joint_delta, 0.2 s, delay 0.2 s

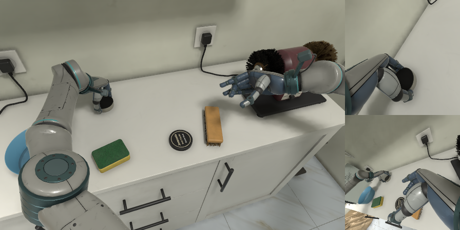R joints 104 52 76 104 124 31 -137, 547 22 186, -28 89 -36, 94 19 -27, 72, tips 15 -10 122, 21 96 121, 4 58 118, -13 98 120, -28 102 98. L joints 97 48 65 47 111 54 134, 706 410 20, 0 0 -100, -95 32 0, 63, tips 16 -9 122, 21 -87 123, 4 -87 123, -12 -82 120, -28 -83 106. Torso joints 697. Camera 114 260 610, 65 -11 -75, -12 -99 5

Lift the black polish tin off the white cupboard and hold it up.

R492504504505508486509493t500500500i500500500m501484493r500495500 L512507498515495504506485t502463490i499525498m501515498r500506499l500501501
